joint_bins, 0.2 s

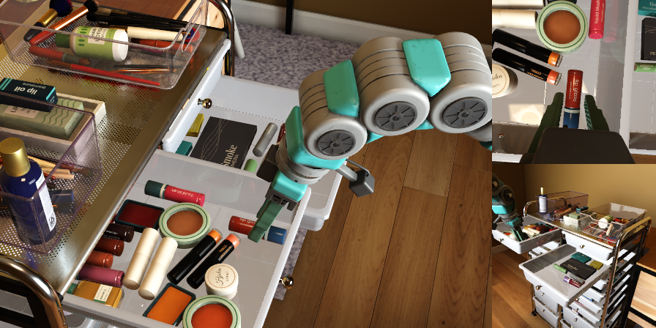R joints -19 10 -3 7 -2 34 22, 621 217 829, 34 0 -94, 0 -100 0, 28. Torso joints 185. Camera 451 806 1545, 22 -68 -70, -95 -32 1

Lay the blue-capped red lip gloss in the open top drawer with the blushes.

129 129 128 122 127 133 128 90 128
